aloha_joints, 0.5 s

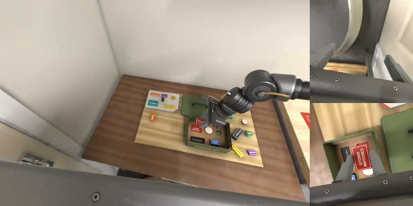R joints 82 42 -105 115 -54 -10 -106, 449 -181 931, 4 34 -94, 99 -10 0, 35. L joints -11 3 -12 22 0 -5 0, 72 274 425, 9 0 -100, 21 98 2, 110. Torso joints 834. Camera 121 8 1519, 57 7 -82, 12 -99 0
[-0.194, 0.057, -0.201, 0.383, -0.001, -0.091, -0.006, 1.00, 1.425, 0.726, -1.829, 2.008, -0.948, -0.166, -1.850, 0.32, 0.834]

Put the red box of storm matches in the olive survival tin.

[-0.196, 0.057, -0.201, 0.385, 0.000, -0.092, -0.006, 1.00, 1.403, 0.740, -1.845, 1.971, -0.926, -0.158, -1.912, 0.31, 0.834]
